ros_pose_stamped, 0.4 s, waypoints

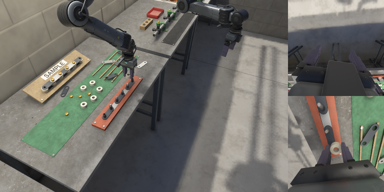R 136 -284 924, 0 0 -100, -96 -26 0, 35. L 526 185 1041, 0 0 -100, 0 -100 0, 94. Base. Camera 831 -975 1726, -45 54 -71, 76 65 2
right_pose: {position: {x: 0.1360, y: -0.2837, z: 0.9242}, orientation: {x: 0.794, y: -0.607, z: 0.001, w: 0.001}}
right_gripper: {position: 0.0348}
left_pose: {position: {x: 0.5260, y: 0.1852, z: 1.0412}, orientation: {x: -1.000, y: 0.000, z: 0.000, w: 0.000}}
left_gripper: {position: 0.0940}
base: {forward: 0.0000, left: 0.0000, turn_left: 0.000}

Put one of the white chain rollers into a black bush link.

right_pose: {position: {x: 0.1501, y: -0.2676, z: 0.9158}, orientation: {x: 0.794, y: -0.608, z: 0.001, w: 0.002}}
right_gripper: {position: 0.0248}
left_pose: {position: {x: 0.5257, y: 0.1853, z: 1.0411}, orientation: {x: -1.000, y: 0.000, z: 0.000, w: 0.000}}
base: {forward: 0.0001, left: 0.0001, turn_left: 0.000}
